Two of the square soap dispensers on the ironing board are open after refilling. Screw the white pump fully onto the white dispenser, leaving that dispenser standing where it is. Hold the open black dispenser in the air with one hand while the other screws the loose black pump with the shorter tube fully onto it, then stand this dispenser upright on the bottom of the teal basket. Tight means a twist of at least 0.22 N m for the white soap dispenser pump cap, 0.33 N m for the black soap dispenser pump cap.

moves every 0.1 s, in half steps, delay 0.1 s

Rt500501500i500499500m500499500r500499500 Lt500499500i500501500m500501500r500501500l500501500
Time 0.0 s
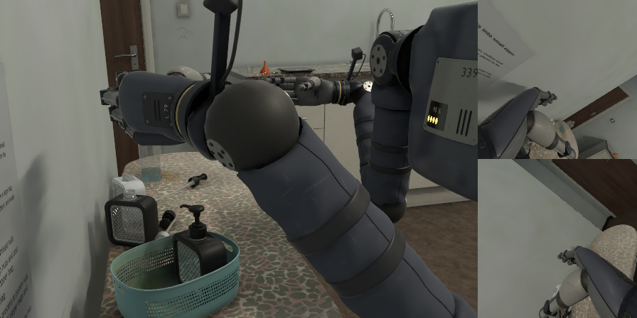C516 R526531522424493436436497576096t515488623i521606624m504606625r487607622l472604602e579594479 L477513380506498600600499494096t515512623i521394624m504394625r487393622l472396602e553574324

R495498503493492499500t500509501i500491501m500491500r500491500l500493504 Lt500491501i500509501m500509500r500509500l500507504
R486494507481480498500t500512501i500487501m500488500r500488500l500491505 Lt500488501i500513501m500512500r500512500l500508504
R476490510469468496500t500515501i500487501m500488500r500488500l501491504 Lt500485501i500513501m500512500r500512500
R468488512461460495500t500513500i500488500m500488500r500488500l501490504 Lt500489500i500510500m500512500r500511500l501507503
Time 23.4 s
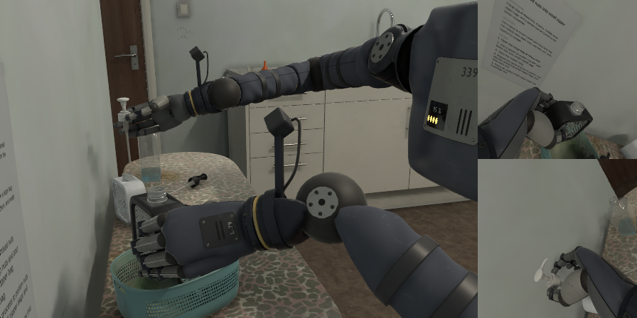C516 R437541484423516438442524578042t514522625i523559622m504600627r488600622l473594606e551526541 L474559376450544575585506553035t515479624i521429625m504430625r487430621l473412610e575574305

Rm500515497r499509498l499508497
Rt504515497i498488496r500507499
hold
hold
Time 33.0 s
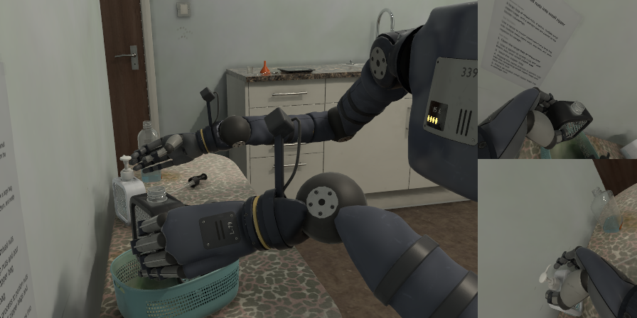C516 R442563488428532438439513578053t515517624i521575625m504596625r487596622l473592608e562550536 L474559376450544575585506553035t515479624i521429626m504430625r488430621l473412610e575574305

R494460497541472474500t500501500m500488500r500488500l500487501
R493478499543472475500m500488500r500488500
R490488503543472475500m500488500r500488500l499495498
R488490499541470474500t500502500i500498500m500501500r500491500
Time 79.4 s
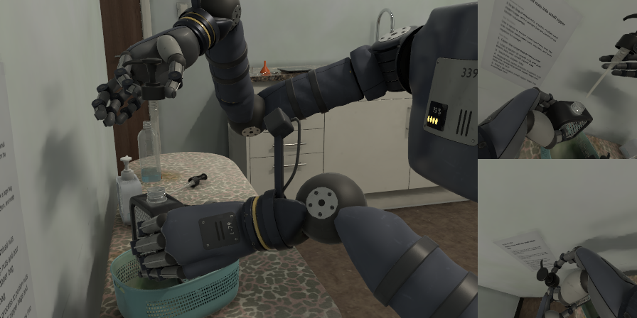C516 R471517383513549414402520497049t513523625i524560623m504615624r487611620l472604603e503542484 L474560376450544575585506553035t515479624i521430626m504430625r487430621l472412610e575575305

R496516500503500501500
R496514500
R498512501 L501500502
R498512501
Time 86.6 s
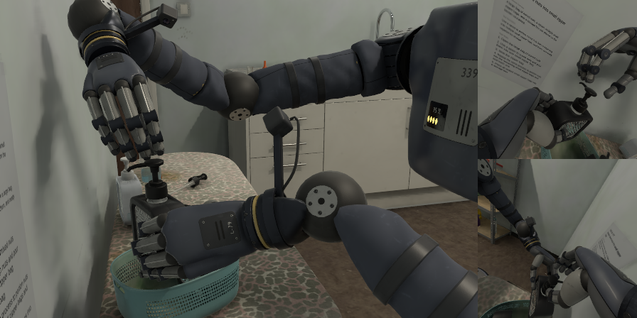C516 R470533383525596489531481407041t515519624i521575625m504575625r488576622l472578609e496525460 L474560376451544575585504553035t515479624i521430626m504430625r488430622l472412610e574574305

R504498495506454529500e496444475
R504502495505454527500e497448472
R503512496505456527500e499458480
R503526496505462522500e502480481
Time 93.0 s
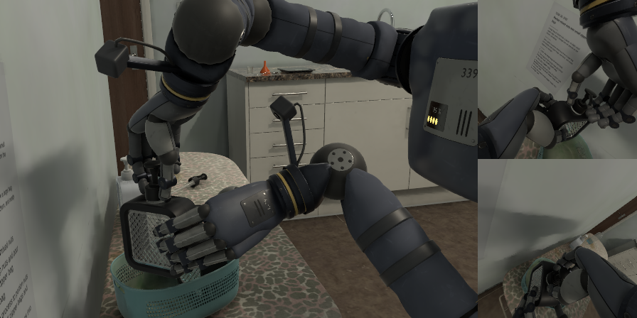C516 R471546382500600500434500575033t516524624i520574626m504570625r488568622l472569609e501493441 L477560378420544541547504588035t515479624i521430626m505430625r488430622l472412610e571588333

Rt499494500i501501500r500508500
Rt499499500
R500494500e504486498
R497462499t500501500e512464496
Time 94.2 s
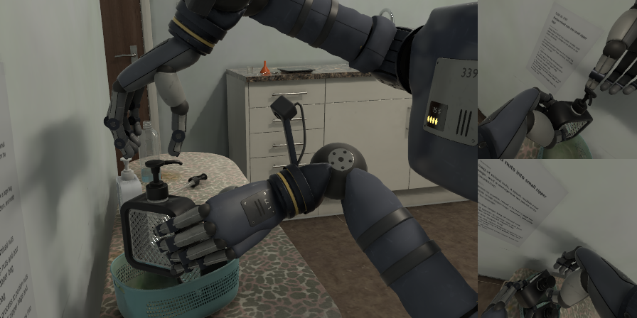C516 R470533381500600501401500489041t515519625i521575626m504575625r488576622l472577609e502481465 L477560378420544541547504588035t514479624i521430626m505430625r488430622l472412610e571587333

R503500501498400501500e493536582 Lt503466488m500510497
R501500502497402499500
R499500503499404498500
R498500501499406498500
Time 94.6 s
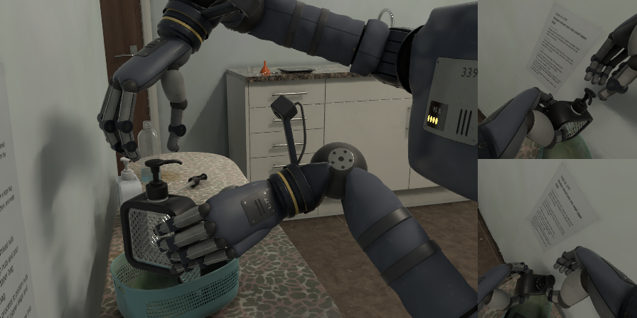C516 R471533382499600502434501425041t515519625i521575626m504575625r488576622l472577609e500490479 L477559378420544541547504588035t515479624i521429626m504430625r488430622l472412610e571587333

R498500501499408498500
R498500501500406500500e484568486
R498502501500402500500
R498504501499400498500
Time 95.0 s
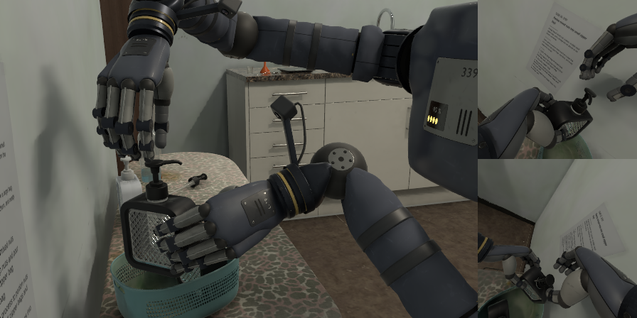C516 R470532382499600501500501400041t515519625i521575626m504575625r488576622l472577609e497503476 L477559378420544540547504588035t515479624i521429626m504430625r488430622l472412610e571587333

R500502500499400498500
R500508500500404500500
R499518498500414500500e501496414
R500538500500442500500e501498445
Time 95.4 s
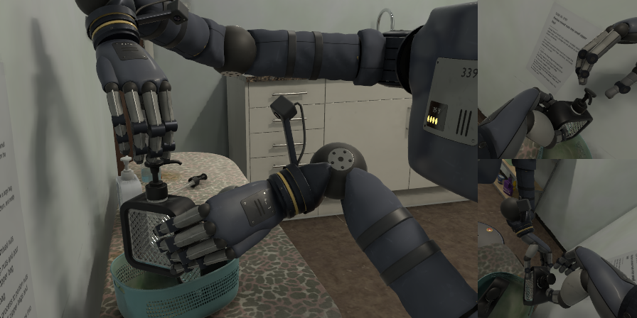C516 R470535382500600499565499424041t515519625i521575626m504575625r488576622l472577609e496507459 L477559378420544540547504588035t515479624i521429626m504430625r488430622l472412610e571587333

R500554500501476502500e500520482
R501556502501494502500e498530501
R499542503
R500524500
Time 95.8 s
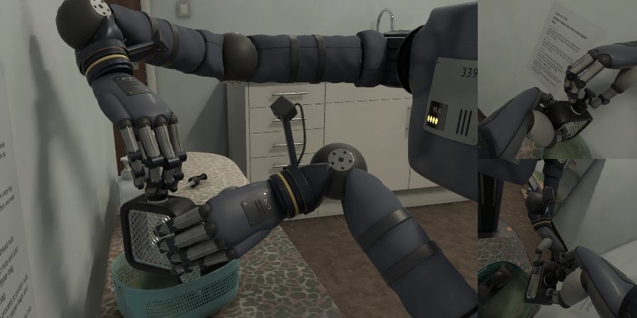C516 R470545382499600499573500431041t515519625i521575626m504575625r488576622l472577609e496511458 L477559378420544541547504588035t515479624i521429626m504430625r488430622l472412610e571587333

R502512499
R502504499
hold
hold
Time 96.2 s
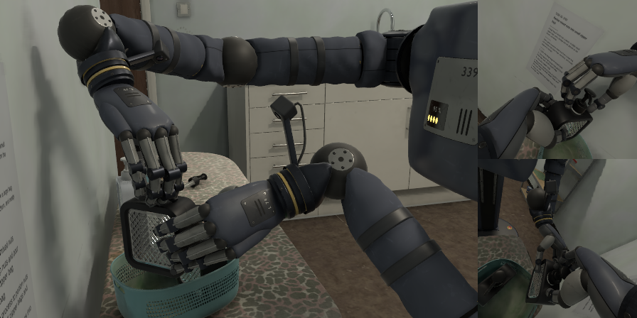C516 R470547382499600499573500431041t515519625i521575626m504575625r488576622l472577609e496512458 L477560378420544541547504588035t515479624i521429626m504430625r488430622l472412610e571587333

R499498498t500502500i500497500m500498500r500498500l500498500
R500496496501500497500t500505500i500494500m500495500r500495500l500495500
Rt500505500i500494500m500495500r500495500
Rt500505500i500493500m500495500r500495500l501495500
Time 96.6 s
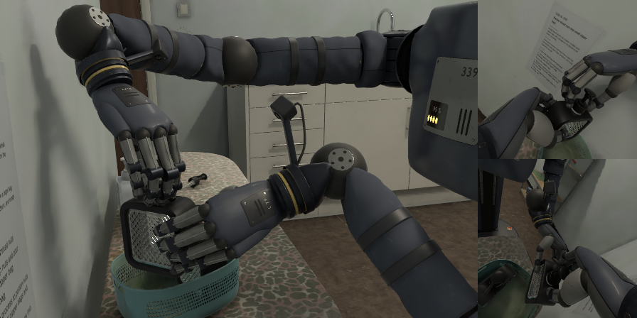C516 R470547381501600500573500431033t515523625i521570626m504571625r488571622l472573609e496512456 L477559378420544541547504588035t515479624i521429626m504430625r488430622l472412610e571587333

Rt500505500i500493500m500495500r500495500l501495500
Rt500505500i500493500m500495500r500495500l500495500
Rt500502500i500499499m500495500r500495500l500495500
Rt500500499m500495500r500495500l500495500
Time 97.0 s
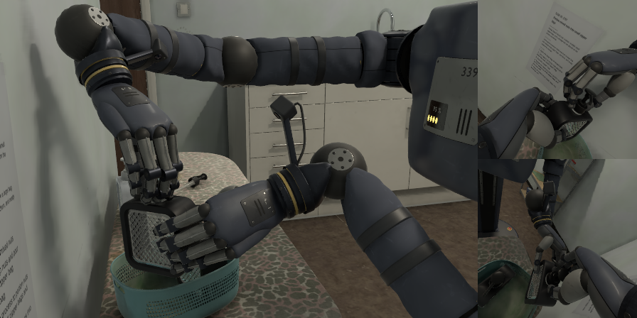C516 R470546381501600500573499431025t515526625i521566626m504564626r488565622l472567609e496512456 L477560378420544541547504588035t515479624i521429626m504430625r488430622l472412610e571587333

Rm500495500r500495500l500495500
Rm500494500r500495500l500495500
Rt501513497i499493498m500498498l500497500
Rt502524493i499488497m500496497
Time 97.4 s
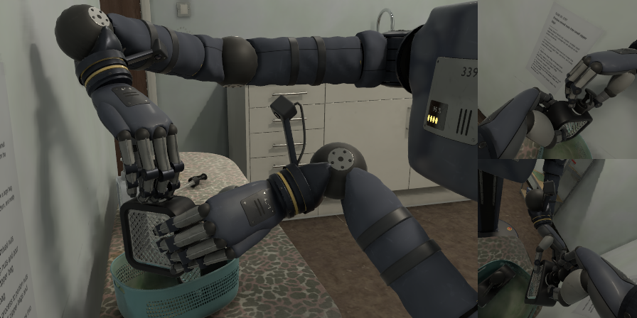C516 R470546381501600500573499431022t515526624i521566625m504561626r488559622l472561609e496512456 L477559378420544541547504588035t515479624i521429626m504430625r488430622l472412610e571587333

R500500500500504500500t503532489i499484495m501493496
R500500500500518500500t502523493i500486496m501493497
R500500500500534500500i499484495
R501500502501550502500
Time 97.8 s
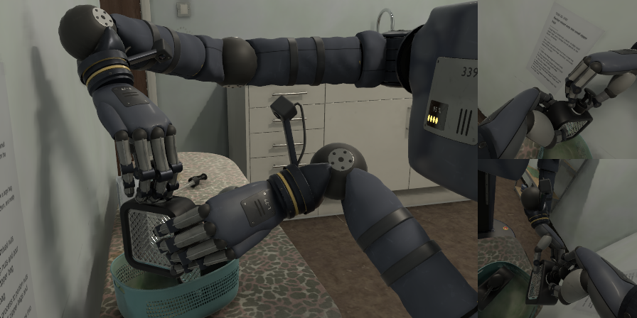C516 R470547381501600500563500422020t514529624i522566625m504562625r488559622l472560609e495513461 L477560378420544541547504588035t515479624i521429626m504430625r488430622l472412610e571587333

R501500502500564500500e502498569
R501500502498572501500
R500498500498572501500t504524492m500492497
R500500500500572500500t504522493e509474552
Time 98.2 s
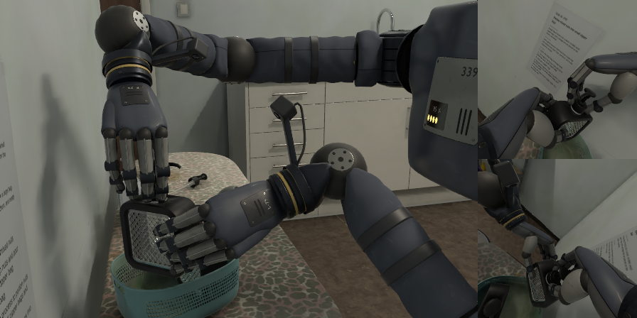C516 R470547382500600500517500401020t514529624i521566625m504562625r488559622l472560609e496511475 L477559378420544541547504588035t515479624i521429626m504430625r488430622l472412610e571587333

R500500500500572500500
R500498500500572500500m501493497
R500500500497572499500
R500500500497574499500t503524491
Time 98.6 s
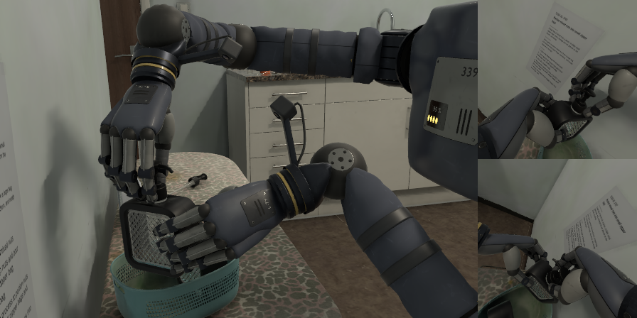C516 R470547382500600500464500407020t515529624i521566625m504562625r488559622l472560609e498504482 L477559378420544541547504588035t515479624i521429626m504430625r488430622l472412610e571587333

R502500499500574500500e504458491
R502500499500572500500t504527489i500483494m500492496
R500500500500572500500t505530488i500481494m500490496
R500500500500574500500t505531487i499480493
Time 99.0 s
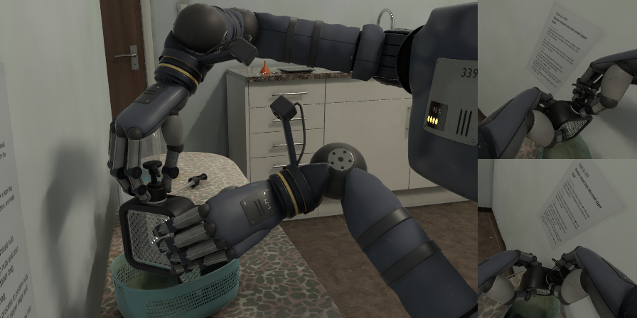C516 R470547382500600499421500439019t514530623i522566625m504562625r488559622l472560609e498497478 L477559378420544541547504588035t516478624i521429626m504429625r488430622l472412610e571587333

R500500500500572500500e497474447
R500500500502568499500
R500500500502562499500
R500500500503554501500
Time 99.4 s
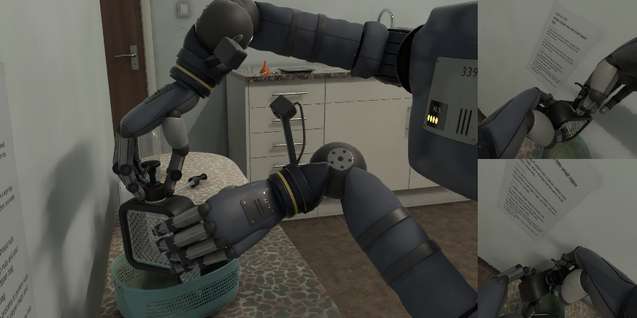C516 R470547382500600499401500484019t512530623i522566625m504562626r488559622l472560609e498493468 L477559378420544541547504588035t516478624i521429626m504429625r488430622l472412610e571587333

R500500500503550501500t509530488m501489495
R500500500502550499500e503492453
R501500502502548499500t513530487m501488494
R501498502500548500500
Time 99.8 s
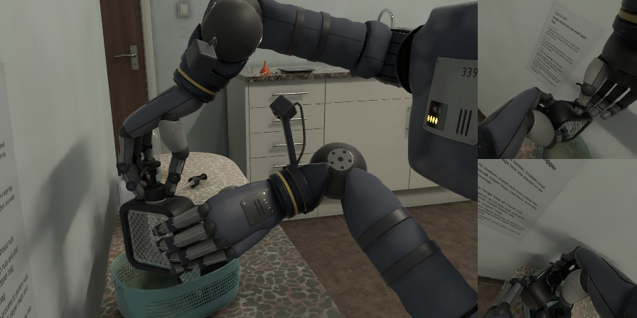C516 R470547382500600500402500519018t508530623i522565625m504563626r488559622l472560609e498491458 L477559378420544541547504588035t515478624i521429626m504429625r488430622l472412610e571587333

R500498500500548500500t516531487m500487494
R500500500502548499500
R500500500502548499500t519531487e508496455
R501500502502546499500e514482457
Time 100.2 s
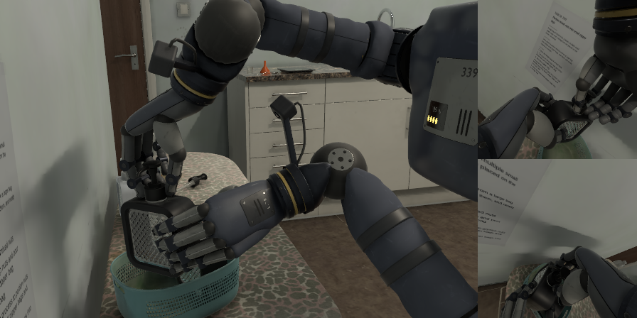C516 R470547382500600500414500551017t506531622i523564625m503562625r488559622l472560609e499492449 L477559378420544541548504588035t514478624i521429626m504429626r488429622l472412610e571587333

R501498502500542500500t522531487i497482493m501489495e513482460
R500498500500528500500i497479492m501496499 Lt501468489i499523493m500512496r500506498
R499498498500514500500t514525489e507490483
R497498499500506500500t500520491i500484495m500498501r500496500l500496500 Lt493470490i500526492m501511497
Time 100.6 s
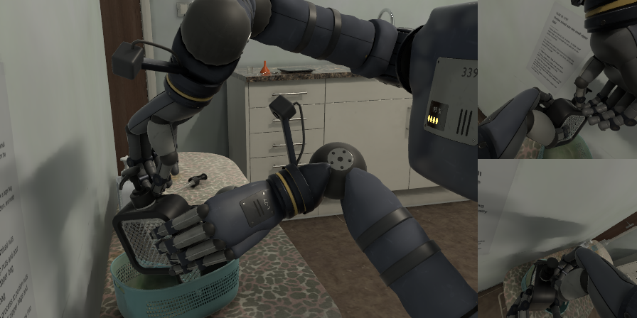C516 R471547382500600500427500568000t521547618i519556622m504552622r488559622l472560609e502489444 L476560378420544540546503588033t522476624i519426626m504430625r488434620l472412610e571587333

Ri501488496m500496499 Lt491470489r500501500
Rt499517492i501487495r500496500l500496500
R499500498t496491506i502500502m500501504r500495500l500496500 Lt490470489
Rt496481506i501506501m500514504r500508500l500505500
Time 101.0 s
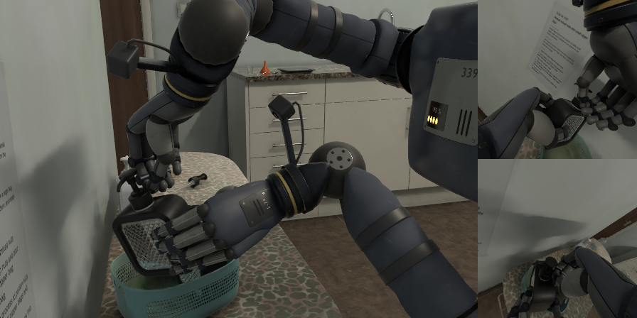C516 R470547382500600500428500569000t519548620i520558625m504550622r488553622l472555609e502488443 L476560378420545540546503589034t521476624i519426626m504430625r487433621l472412610e571587333

R501494497t496474505i501514501m500520503r500518500l499516500
R502488499t499476501i500517500m500521500r500522500l500519500 Lt489470489
R500486500t500484500i501521500m500514500r500513500
R503488501i500514499m500508500r500507499l501509500 Lt496467489i501522493m501510497r501505499
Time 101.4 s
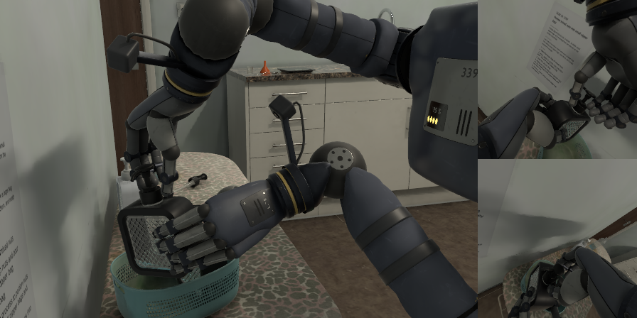C516 R470545382499600500428500569040t515520624i521575625m504573625r488574622l472573610e502487443 L477559378420544540547504588035t509479624i520431625m504430625r487429622l472412610e571587333

R502490499i500503500 Lt504466489i501518494
R500494500i500496500
Ri500495501 Lt507465489r500507498
hold
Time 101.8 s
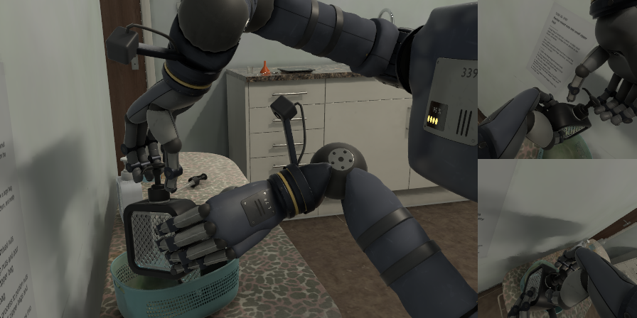C516 R470543382500600500428500569045t515517624i521578625m504576625r488577621l473578610e502487444 L477559378420544541547504588034t508480624i521432625m505430625r488428622l472412610e571587333

Lt508465489
Rt500501500i500499500
hold
hold
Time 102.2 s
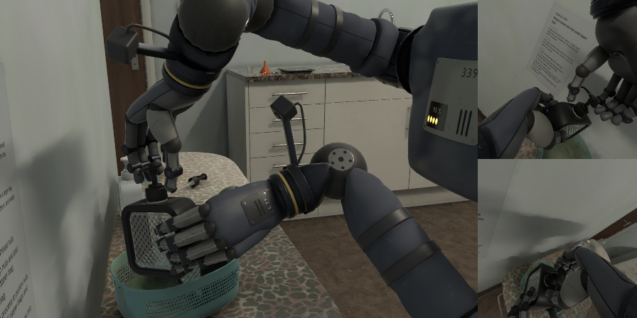C516 R470543382500600500428500569044t515517624i521577626m504576625r488577621l473578610e502487444 L477559378420544541547504588035t511480624i521431625m505430625r488430621l472412610e571587333

hold
R502500499500486500500t500502500i500498500r500498500l500499500 L500500500505500502500t506464488r500504499
R502500499499470498500t500508499i500495499m500498499 L498502501509500504500
R501498502499454498500t500503500i500498500m500499500 L499502503512500505500
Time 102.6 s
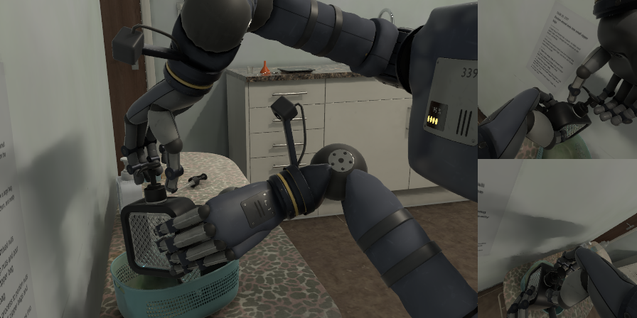C516 R471543382501600500418501557037t515522624i521573625m504575625r488575621l472578610e502487446 L476560378419541542547501588035t513480624i521431625m505430625r488430621l472412610e572588333

R501500502500444500500t500508499i500496499m500497500e496486549 L500502504514500506500
R503502501500438500500t500497501i500501501m500499501 L500502504514500506500t506465488m499509497
R503504501500436500500i500502500 L498500501512500505500
R501508502500440500500 L498500501509500504500
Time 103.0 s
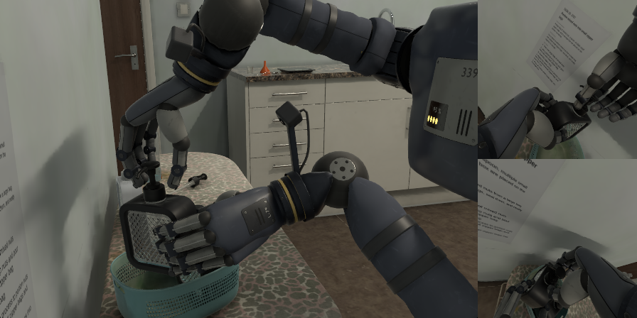C516 R471544382500600500402500520038t515521624i521574625m504574625r488575621l472577610e500485458 L476560379418534546547495588035t514480624i521430625m504430625r488430621l472412610e575589334

R501510502500450500500
R502510499500466500500 L498500501503500501500
R502510499498480501500 L500500500
R502508499
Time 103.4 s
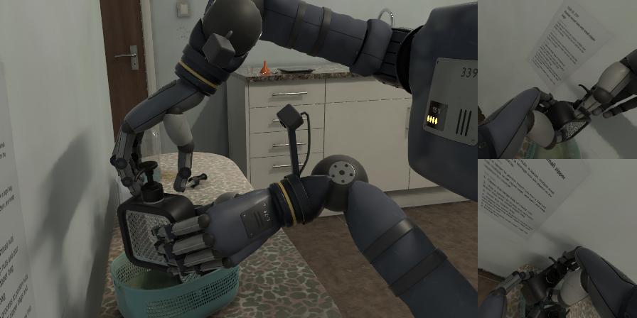C516 R471546382500600500400500492040t515520625i521575625m504574626r488575621l472577610e499488465 L476560379417532547547493588035t515479624i521430625m504430625r488431621l472412610e576589334

R500506500499498498500i500498501
R500502500
R500500500500500500500i500498500 L500498500
hold
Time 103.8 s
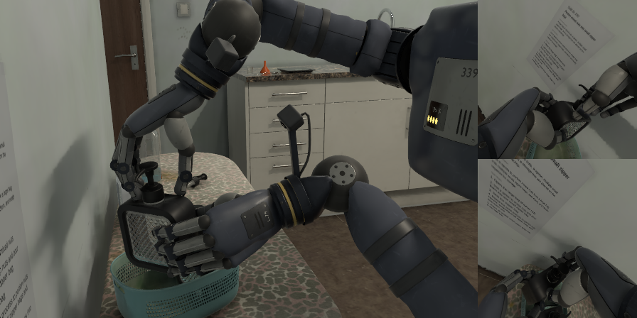C516 R471547382500600500400500490040t515519625i521574626m504574626r488575621l472577610e499488466 L476560379417532547547493588035t515479624i521430625m504430625r488431621l472412610e576590334

hold
hold
hold
R499500498t500506500m500494500r500496500l500497500 L499500498497500504500
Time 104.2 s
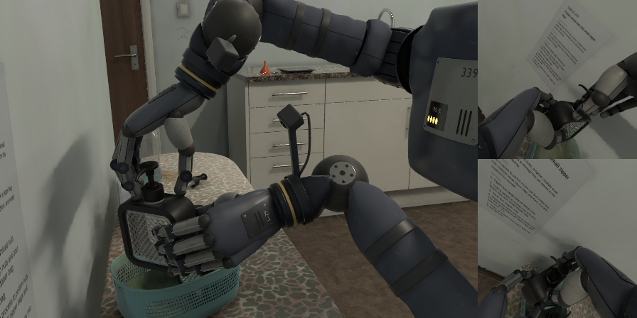C516 R471547382500600500400500491040t515519625i521574626m504574626r488575621l472577610e499488465 L476560379417532547547493588035t515479624i521430625m504430625r488430621l472412610e576589334

R496500497 L499500498494500505500
R495500496m500494500r500496500l500497500 L499500498492500506500
R495500496t500505500m500494500r500496500l500496500 L499500498492500506500
Rt500505500m500499500r500496500 L499500498
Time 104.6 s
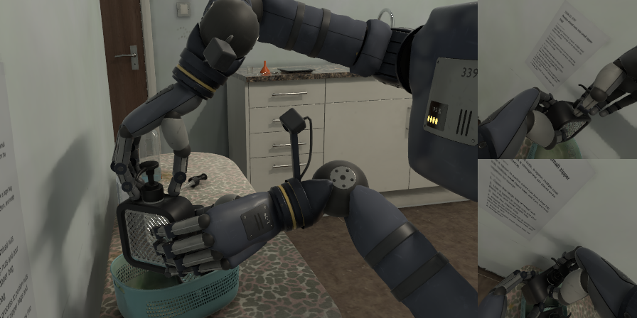C516 R470547382500600500400500491029t515526625i521573625m504567626r488570621l472573610e499488465 L475560379416530545547500588035t515479624i521430625m504430625r488431621l472412610e577589333

R499500498t500505500m500501500r500496500l500496500 L499500498496500502500e497496490
Rt500505500r500496500l500495500
Rt500502500r500496500l500495500 Lt504465489i499521494m500509498
Rt501509497i500495499m500495498r500499500
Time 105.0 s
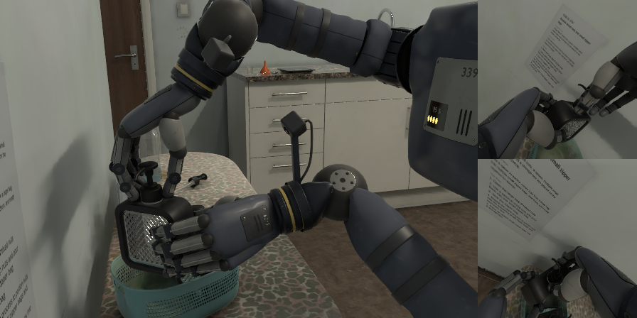C516 R470547381500600500400500491025t515531625i521573625m504568626r488564621l472567610e499489464 L475560378416531544547502588035t516479624i521429625m504430625r488431621l472412610e576589332

Rt501515495i500491499m500493498
Ri500492498
Rt501515495i500491498m501492498
Rt502519493i499489497m501492497
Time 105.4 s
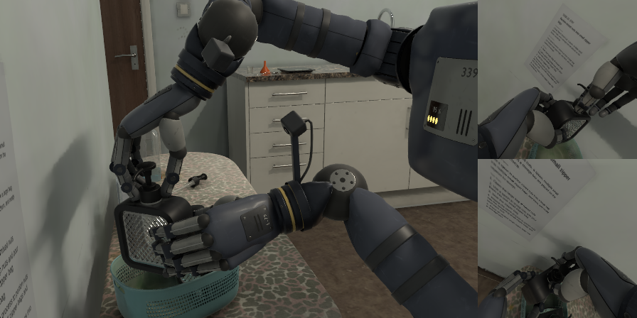C516 R470547381500600500400500491021t515533624i521571625m504567626r488565621l472566610e499489464 L475560379416531544547502588035t516478624i521429626m504430625r488431621l472412610e576589332

Rt502520492i499488497m501492497
Rt502521492i499487497m500490497r500498500l500499499
Lt502466488i500522493
hold
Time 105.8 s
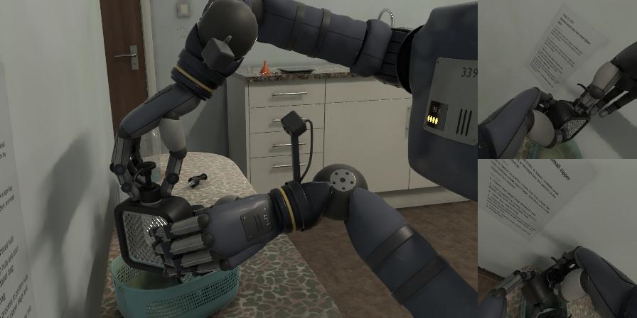C516 R470547381500600500400500491020t515533624i521571625m504566626r488563621l472565609e499489464 L475560378416531544547502588034t516478624i521429626m504430625r488431621l472412610e576589332

hold
R500500500500502500500
R502500499500514500500e503490485
R501498497500526500500 Lt501467488m501510497
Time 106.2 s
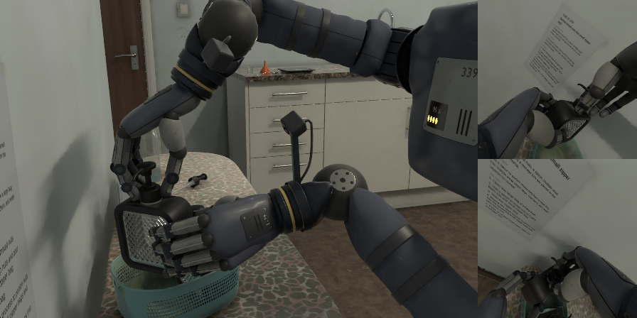C516 R470547381500600500400500495020t515533624i521571625m503566626r488563621l472565609e499488463 L475560379416531544547502588034t516478624i521429626m504430625r488431621l472412610e576589332

R500498496500532500500t503523491i500487497m501490496
R501498497500532500500t505526489i500485496m501489495
R501500497500532500500t507529487i499484496m501487495
R501500497500532500500t508530486i498483495
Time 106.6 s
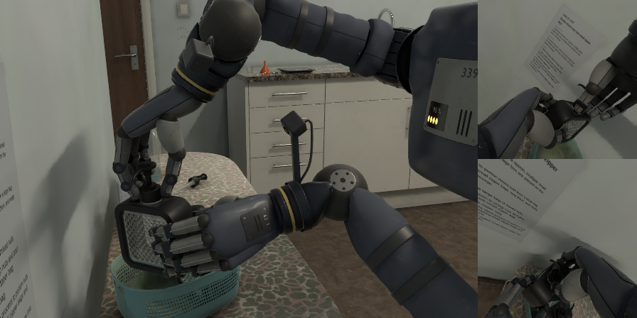C516 R470547381500600500402500521020t510534623i522569625m504567626r488563621l472565609e500487457 L475560378416531545547502588034t516478624i521429626m505430625r487430621l472412610e576589332

R501498497500532500500t510530486
R501498497500528500500m501485494
R499500498500520500500t514530487
hold
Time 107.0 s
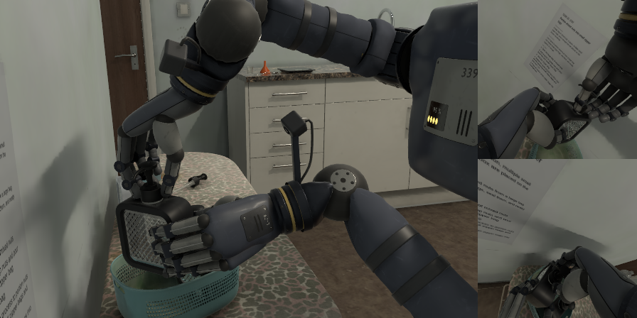C516 R470547380500600500407500537020t509534623i522568625m505569626r488563621l472565609e500488451 L475560378416531545548502588034t515478624i521429626m505429625r487430621l472412610e576589331

R500500500500504500500t515531486i499485496
hold
hold
R499498498500512500500t516531485
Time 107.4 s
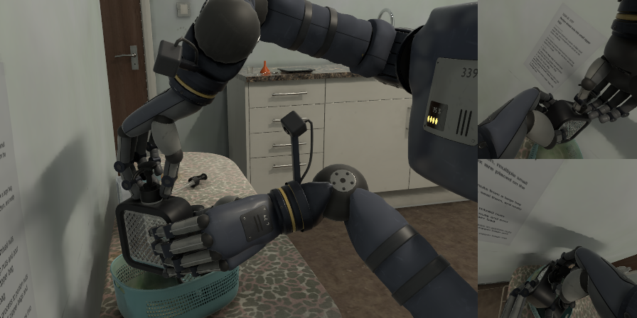C516 R470547380500600500407500538020t509534623i523568625m505569626r488563621l472565609e500488451 L475560378416531545548502588034t515478624i521429626m505429625r487430621l472412610e576589331

R499498498500520500500
R501500497502522499500e506496477
R499500498500522500500t518531485i497485495 Lt501468489
R499498498500516500500 L501498502499498503500
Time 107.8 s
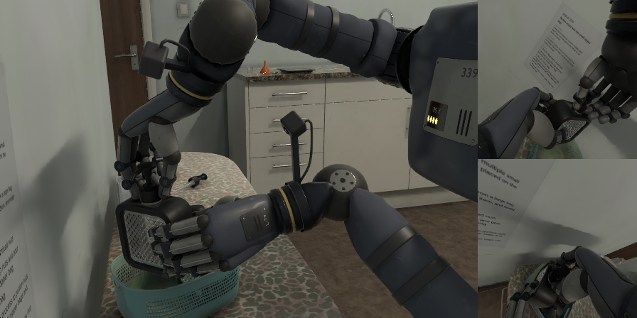C516 R470547380500600500414500550020t509534623i523568625m505569626r488563621l472565609e501488447 L475560378416531545548501588034t516478624i521428626m505429626r487430621l472412610e576589331

hold
R500500500500504500500t519531485m500483493
R500500500500504500500
Rt520531485
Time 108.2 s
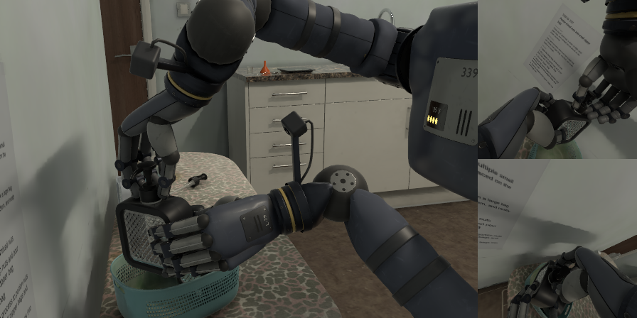C516 R470547380500600500415500553020t510534623i523568625m504569626r488563621l472565609e501488446 L475560378416530545548502588034t515477624i521428626m505429626r487429621l472412610e577589331

hold
R500500500500504500500
R500500500500514500500
R499500498500524500500
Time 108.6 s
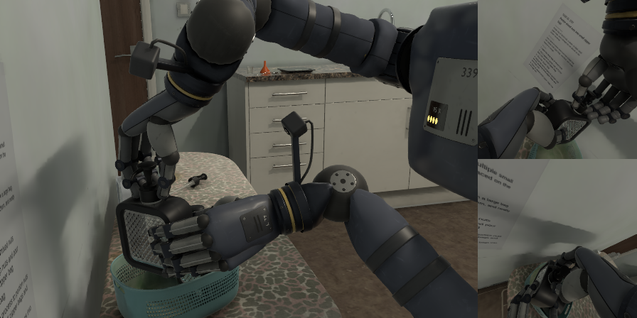C516 R470547380500600500417500556020t511534623i523568625m504569626r488563621l472565609e501488445 L475560378416530545548502588034t515477624i521428626m505429626r487429621l472412610e577589331

R499500498500520500500 L500500500
R499500498500512500500
hold
R500498500 Lt502469490m500512495r501506499
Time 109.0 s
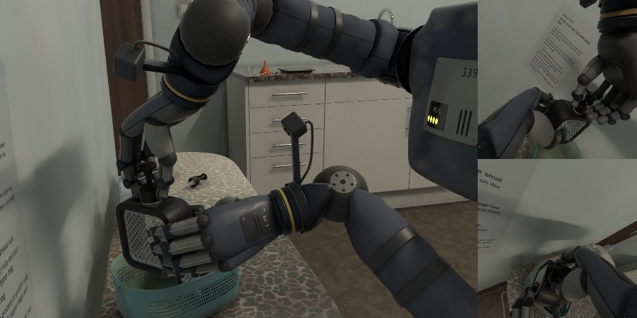C516 R469547380500600501422499562020t511534623i523568625m504569626r488563621l472565609e502489443 L475560378416530545548502588034t515477624i521428626m505428626r487429622l472412610e577589331

hold
hold
R500498500499500498500 Lt501484496i499512497m500506498r500503499
R500498500499496498500 Lt499500500i500500501m500500501r499500500l500499500
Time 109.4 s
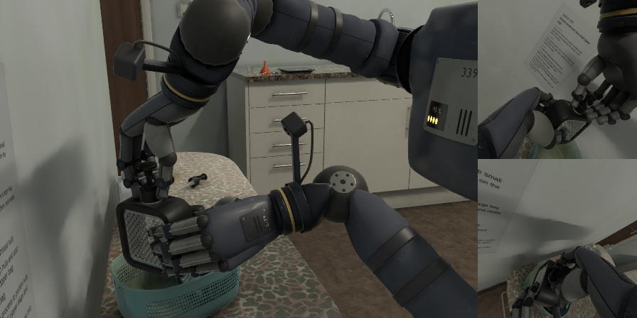C516 R470547380500600501421500561020t511534623i523568625m504569626r488563621l472565609e502489443 L475560378416530545548502588035t515477624i521427626m505428626r488429622l472412610e577589331

R500500500500496500500 Lt500502500i500499500m500499500r500498500
R500500500498494501500 Lt500503500i500498500m500498500r500498500l500497499
R500498500498494501500 Lt500502500i500499499m500497499r500496500l500496499
R498498501500494500500 Lt500506500i500497499m500493499r500493500l500493497
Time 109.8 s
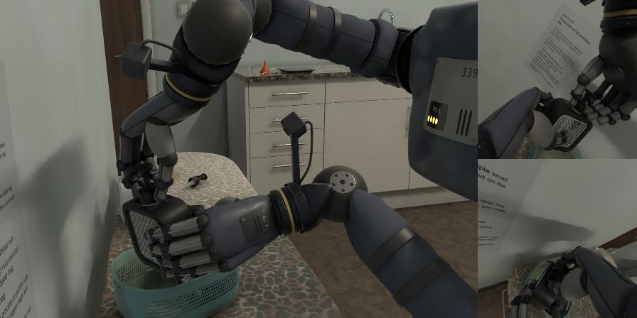C516 R470547380501600500418500557020t518533624i522569625m504567625r488563621l472565609e501489445 L475560378416530545548502588045t515482624i521420626m504425626r487425622l472409609e577589331

R498498501501492502500 Lt500514500i500490499m500487499r500487500l500491496
R498500501501492502500t510531485i498483495m500487495 Lt500515500i500491499l500493497
R498500501498492501500t506530486 Lt500508500l499493497
R498498501498494501500 L505498502t500501500l499497499
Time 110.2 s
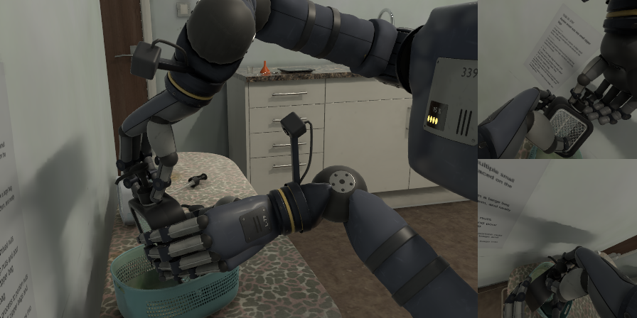C516 R470547380500600500414500551017t526535623i520570625m503563624r488562621l472565609e501488447 L475560378416530545547502588072t515496624i521406624m504413625r487413622l472402606e577589331

R492496511t500528487i500481494m501491496 L524500490t500498501i500504501l500501500
R484496522499500503500t498528487 L543500473500502500500i500505501l500504502
R484494535497502504500e497490538 L548498453500510500500i500506501l500504502e549488430
R493494544495502503500t495524490i500483495m501493497 L542494438500520500500l500504502e552466396
